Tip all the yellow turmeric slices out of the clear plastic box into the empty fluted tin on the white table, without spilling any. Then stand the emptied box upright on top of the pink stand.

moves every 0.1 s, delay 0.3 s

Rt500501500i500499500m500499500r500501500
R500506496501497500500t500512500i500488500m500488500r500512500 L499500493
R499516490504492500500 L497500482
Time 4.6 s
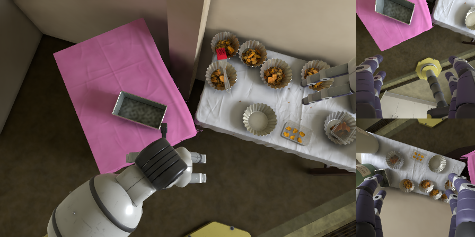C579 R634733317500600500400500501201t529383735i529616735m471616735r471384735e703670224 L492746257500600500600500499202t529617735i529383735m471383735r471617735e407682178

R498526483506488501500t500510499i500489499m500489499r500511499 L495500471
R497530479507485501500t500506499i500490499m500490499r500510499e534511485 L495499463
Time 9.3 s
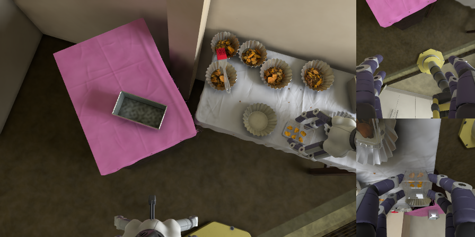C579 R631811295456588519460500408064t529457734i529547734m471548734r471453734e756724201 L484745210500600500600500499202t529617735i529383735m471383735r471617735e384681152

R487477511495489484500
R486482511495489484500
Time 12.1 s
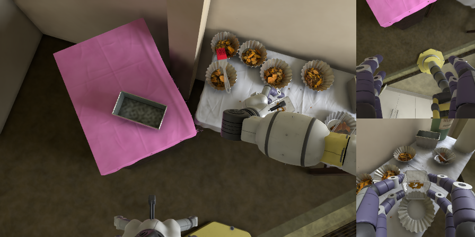C579 R603795317569565532542501409064t529457734i529547734m471548734r471453734e643686247 L484746210500600500600500499202t529617735i529383735m471383735r471617735e384681152

R488503495507493488500
R488501494507493488500
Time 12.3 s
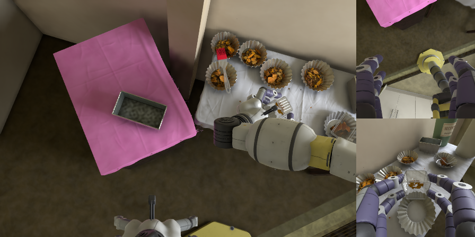C579 R601796317573557538547500412064t529457734i529547734m471548734r471453734e635687246 L484746210500600500600500499202t529617735i529383735m471383735r471617735e384681152

R489501494508493488500
R490503493508494488500
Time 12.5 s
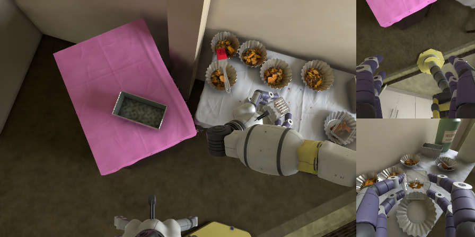C579 R598796316576546546552500415064t529457734i529547734m471548734r471453734e625689245 L484746210500600500600500499202t529617735i529383735m471383735r471617735e384681152

R489504493508494488500e464510493
R490504493508493488500e465510492
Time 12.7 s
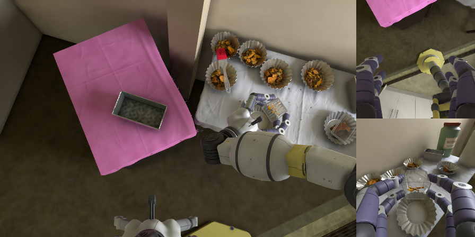C579 R596796315577536553556501417064t529457734i529547734m471548734r471453734e619690244 L484746210500600500600500499202t529617735i529383735m471383735r471617735e384681152

R490503492509493489500
R491504491509493489500
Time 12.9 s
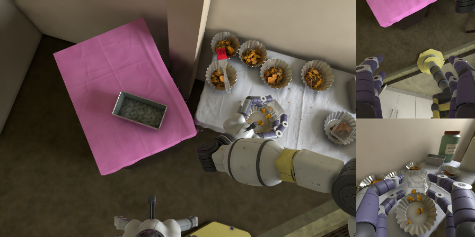C579 R594796314577529557559500419064t529457734i529547734m471548734r471453734e615691244 L484746210500600500600500499202t529617735i529383735m471383735r471617735e384681152

R493505492509494490500
R496504494506497493500
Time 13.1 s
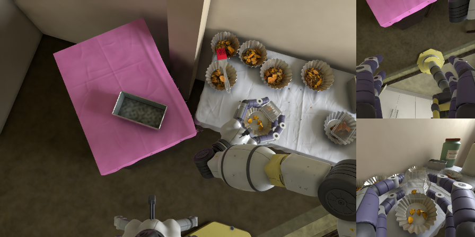C579 R592796313576519562564500423064t529457734i529547734m471548734r471453734e608693242 L484746210500600500600500499202t529617735i529383735m471383735r471617735e384681152

hold
hold
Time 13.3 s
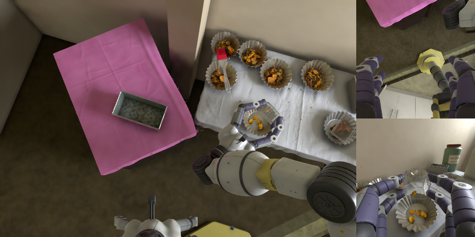C579 R590797311573506568568500427064t529457734i529547734m471548734r471453734e599698240 L484746210500600500600500499202t529617735i529383735m471383735r471617735e384681152

hold
R493497499496502504500
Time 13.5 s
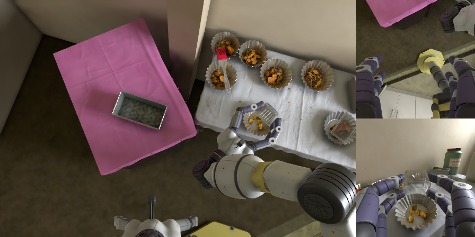C579 R590797310573503569569500427064t529457734i529547734m471548734r471453734e597699240 L484746210500600500600500499202t529617735i529383735m471383735r471617735e384681152

R486494498492503508500
R480490497490505511500
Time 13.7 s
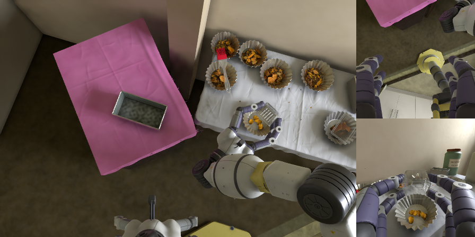C579 R590797310573503568568500427064t529457734i529547734m471548734r471453734e597699240 L484746210500600500600500499202t529617735i529383735m471383735r471617735e384681152

R478490496489505513500
R475490496489506514500
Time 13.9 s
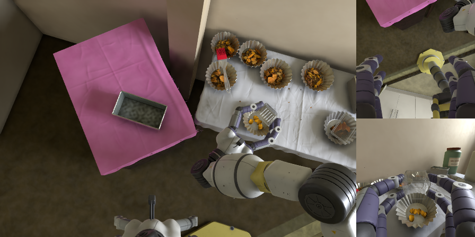C579 R588796310574507567567500426064t529457734i529547734m471548734r471453734e598699240 L484746210500600500600500499202t529617735i529383735m471383735r471617735e384681152

R472489496489506515500
R470489495489506515500
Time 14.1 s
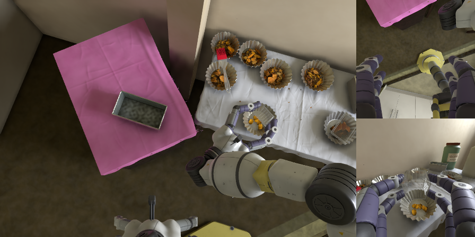C579 R584795309575518563565500424064t529457734i529547734m471548734r471453734e600695240 L484745210500600500600500499202t529617735i529383735m471383735r471617735e384681152

R469491495490506515500e508494500
R467492495490506516500e505496500
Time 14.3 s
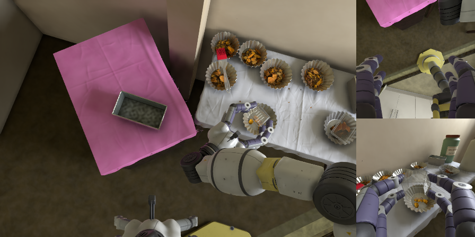C579 R578793308575531558561500421064t529457734i529547734m471548734r471453734e603693240 L484746210500600500600500499202t529617735i529383735m471383735r471617735e384681152

R466492494490505516500
R465492494491505516500
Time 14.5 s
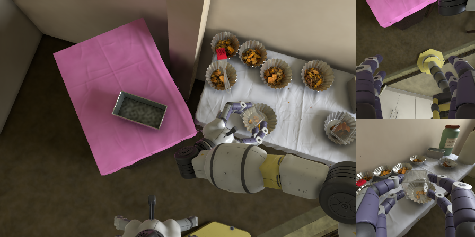C579 R570792306573547550556500417064t529457734i529547734m471548734r471453734e606691240 L484746210500600500600500499202t529617735i529383735m471383735r471617735e384681152

R464494494491506516500
R462495494491506517500e501504502
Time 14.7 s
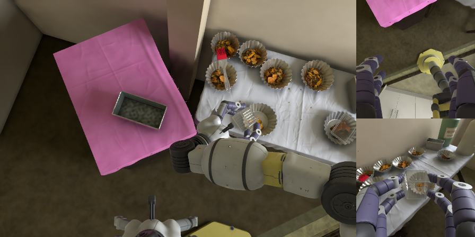C579 R564791305571555544553500415064t529457734i529547734m471548734r471453734e607691240 L484746210500600500600500499202t529617735i529383735m471383735r471617735e384681152

R461496493492506517500
R461496492493505517500
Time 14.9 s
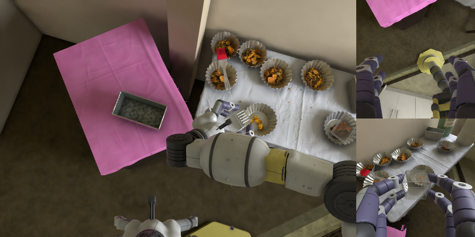C579 R557790303565566537550500413064t529457734i529547734m471548734r471453734e608692241 L484746210500600500600500499202t529617735i529383735m471383735r471617735e384681152

R460497492493505518500
R460498493493506518500e502507504
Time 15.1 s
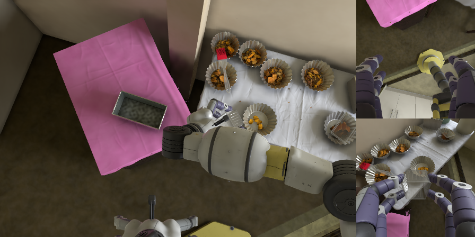C579 R548789301559576529545499411064t529457734i529547734m471548734r471453734e607693242 L484746210500600500600500499202t529617735i529383735m471383735r471617735e384681152

R459499492493506518500e501507503
R457499491494506519500e502508505
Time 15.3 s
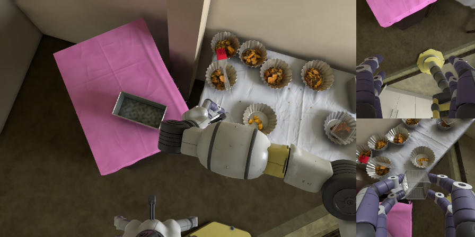C579 R540789299550583523542499409064t529457734i529547734m471548734r471453734e607695242 L484746210500600500600500499202t529617735i529383735m471383735r471617735e384681152

R458500491494506519500e505508505
R459501492494505519500
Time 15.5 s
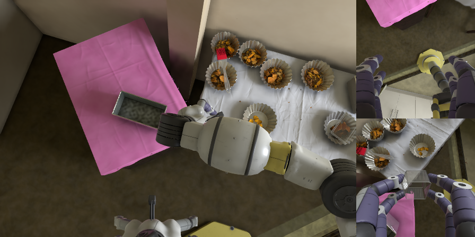C579 R531788297541590516537499407064t529457734i529547734m471548734r471453734e607697243 L484745210500600500600500499202t529617735i529383735m471383735r471617735e384681152

R457502491495506519500
R458503491496506519500
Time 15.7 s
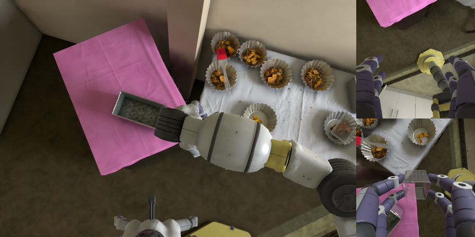C579 R521788295530595510533500406064t529457734i529547734m471548734r471453734e606698243 L484746210500600500600500499202t529617735i529383735m471383735r471617735e384681152

R458504491496506520500e514512510
R457504491496506521500e517511510
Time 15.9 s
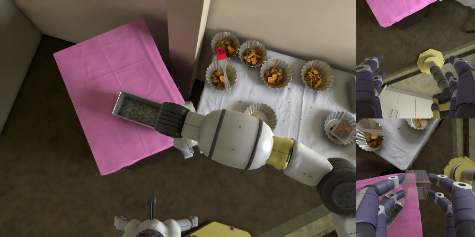C579 R512789293518598505529499404064t529457734i529547734m471548734r471453734e606701244 L484746210500600500600500499202t529617735i529383735m471383735r471617735e384681152

R458505491496506520500e517514510
R456507490496506521500e517517511
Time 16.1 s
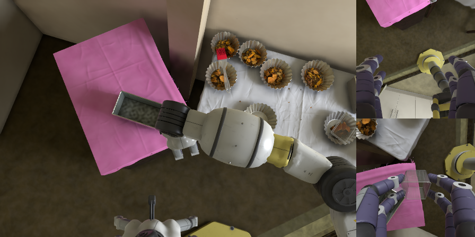C579 R500790290502600501524500403064t529457734i529547734m471548734r471453734e608705246 L484746210500600500600500499202t529617735i529383735m471383735r471617735e384681152

R456508490497506521500e519518511
R455509489497506521500e517521511
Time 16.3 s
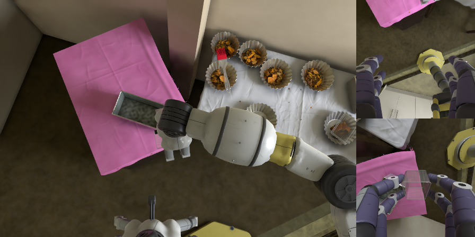C579 R493790289492600499520500402064t529457734i529547734m471548734r471453734e609705247 L484746210500600500600500499202t529617735i529383735m471383735r471617735e384681152

R454511488498506520500e513524510
R451514488498505518500e504524506
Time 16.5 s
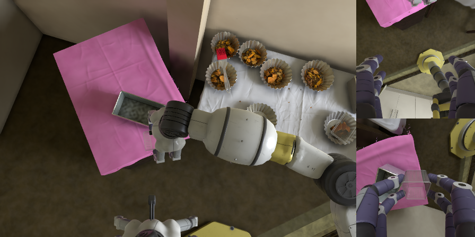C579 R483792287479598497516500401064t529457734i529547734m471548734r471453734e611709249 L484746210500600500600500499202t529617735i529383735m471383735r471617735e384681152

R450516488499504515500
R449519488499503510500
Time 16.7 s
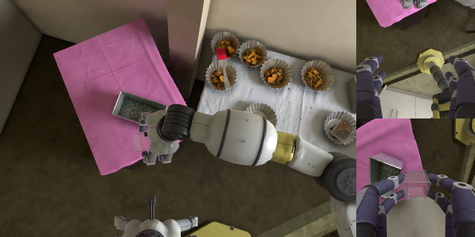C579 R473793284466594496512500401064t529457734i529547734m471548734r471453734e613712250 L484745210500600500600500499202t529617735i529383735m471383735r471617735e384681152

R450521487e465519490
R455524489
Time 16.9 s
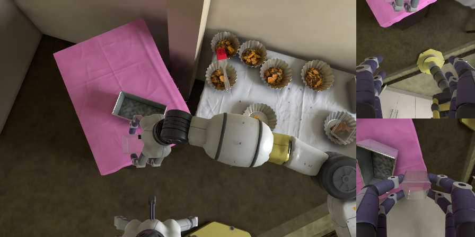C579 R462796282456590496508500400064t529457734i529547734m471548734r471453734e613717251 L484746210500600500600500499202t529617735i529383735m471383735r471617735e384681152

R461526491
R471528494
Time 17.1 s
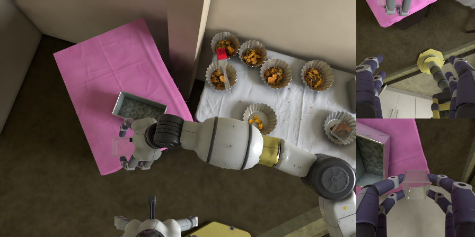C579 R452800280452587496506499400064t529457734i529547734m471548734r471453734e608722250 L484746210500600500600500499202t529617735i529383735m471383735r471617735e384681152

R480527496
R489521498e495509497
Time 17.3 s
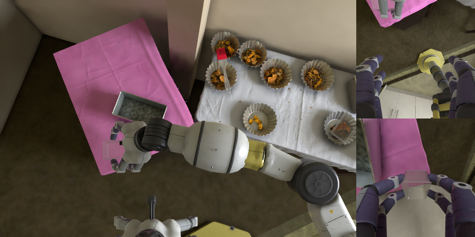C579 R443805277452587495507498400064t529457734i529547734m471548734r471453734e599726247 L484746210500600500600500499202t529617735i529383735m471383735r471617735e384681152

R495517499
R498511500502500501500
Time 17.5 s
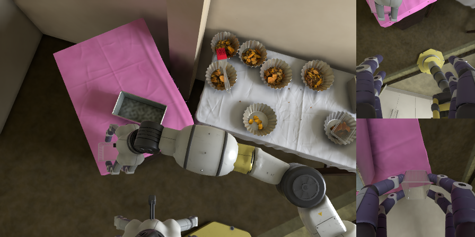C579 R437811276451587495507498400064t529457734i529547734m471548734r471453734e591731244 L484746210500600500600500499202t529617735i529383735m471383735r471617735e384681152

R500506499
R501502500
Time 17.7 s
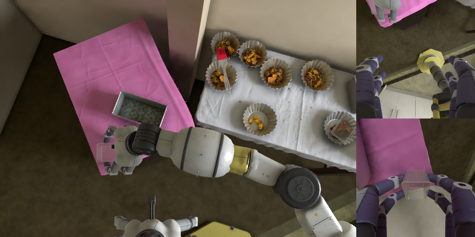C579 R436815276451587496506499400064t529457734i529547734m471548734r471453734e589733243 L484746210500600500600500499202t529617735i529383735m471383735r471617735e384681152

hold
hold
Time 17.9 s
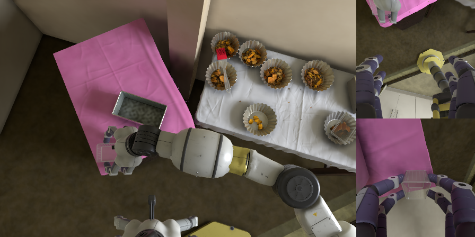C579 R435816276450587497507500400064t529457734i529547734m471548734r471453734e589734243 L484746210500600500600500499202t529617735i529383735m471383735r471617735e384681152

Rt500503500i500496500m500490498r500508499
R500502500t500501500i500499500m500497500r500503500
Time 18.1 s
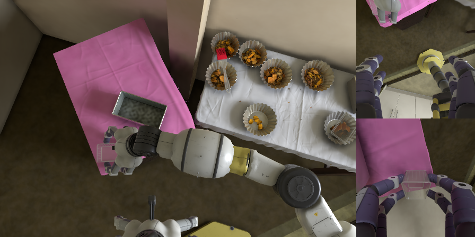C579 R435816276450587497506500400064t529457734i529547734m471548734r471453734e590734244 L484746210500600500600500499202t529617735i529383735m471383735r471617735e384681152

Rt500499500i500501500m500501500r500499500
Rt500497500i500503500m500503500r500497500
Rt500495500i500506500m500505500r500495500
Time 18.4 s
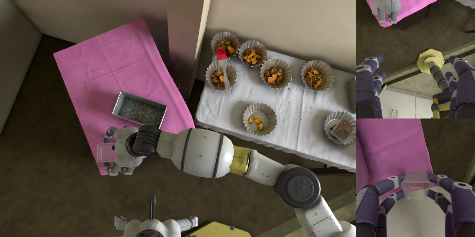C579 R435816276450587497506500400065t529456734i529547734m471548735r471452734e590734244 L484746210500600500600500499202t529617735i529383735m471383735r471617735e384681152

Rt500488500i500512501m500509500r500491500
Rt500487500i500513501m500506500r500494500
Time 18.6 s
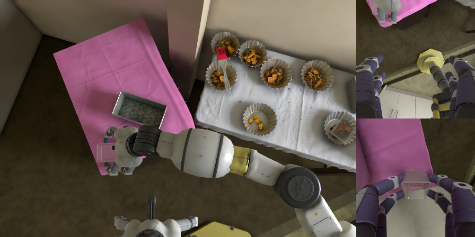C579 R435816276450587497506500400066t529455734i529547733m471549735r471451735e590734244 L484746210500600500600500499202t529617735i529383735m471383735r471617735e384681152

Ri500513502m500503500
R500501499t500494500i500516501m500504500r500495500
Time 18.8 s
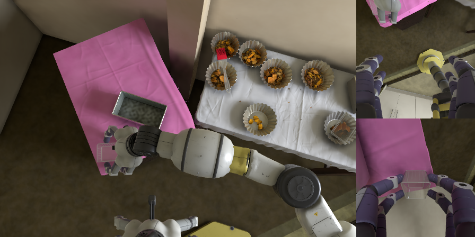C579 R435816276450587497506500400071t529452734i529549733m471552735r471449735e590734244 L484746210500600500600500499202t529617735i529383735m471383735r471617735e384681152

R501496499t500486501i500528500m500516500r500484500
R503488500t500487501i500518500r500484500
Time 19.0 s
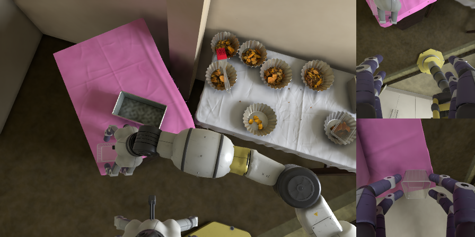C579 R435816276450587497506500400087t529443734i529555733m471557735r471444735e590734244 L484746210500600500600500499202t529617735i529383735m471383735r471617735e384681152

R507473501i500505500
R510462501i500495500e511476503
